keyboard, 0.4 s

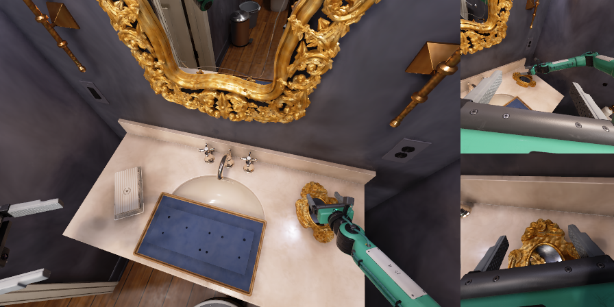R 296 831 272, -5 57 82, 100 0 6, 97. L -334 353 59, 94 22 28, 31 -13 -94, 110. Camera 947, -7 86 50, 100 8 0

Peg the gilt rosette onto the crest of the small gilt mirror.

R> a1 r23 s75 z13
